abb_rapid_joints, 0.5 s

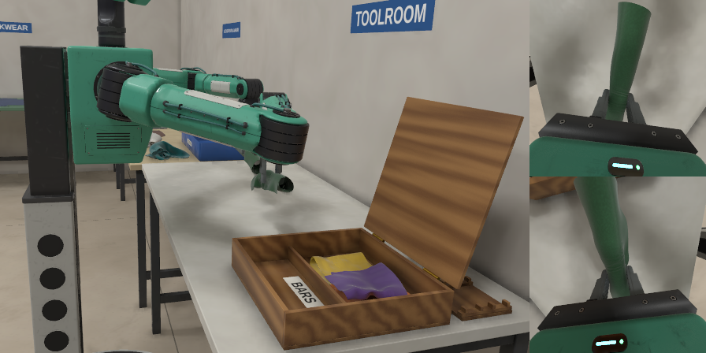R joints 78 42 -82 121 82 -94 -12, 477 -148 1023, 0 0 -100, -100 0 0, 31. L joints 84 47 -86 118 86 -91 -19, 502 186 1040, 0 0 -100, 100 0 0, 31. Torso joints 710. Base. Camera 35 -1480 1378, 29 92 -24, 95 -29 4
T_ROB_R: MoveAbsJ [77.9,42.4,-81.9,121.2,81.8,-94.3,-11.9], vmax, fine, tool0;
T_ROB_R: g_MoveTo 31.2;
T_ROB_L: MoveAbsJ [84.2,47.1,-86.2,118.3,86.0,-91.2,-19.2], vmax, fine, tool0;
T_ROB_L: g_MoveTo 30.6;
Set_torso [709.7];
Set_base [0.0,0.0,0.0];

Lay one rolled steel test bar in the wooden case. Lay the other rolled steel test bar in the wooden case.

T_ROB_R: MoveAbsJ [78.1,41.8,-81.7,121.2,82.0,-94.5,-11.4], vmax, fine, tool0;
T_ROB_R: g_MoveTo 21.5;
T_ROB_L: MoveAbsJ [84.2,47.9,-85.9,118.5,86.3,-91.1,-19.6], vmax, fine, tool0;
T_ROB_L: g_MoveTo 21.4;
Set_base [0.0,-103.5,0.0];
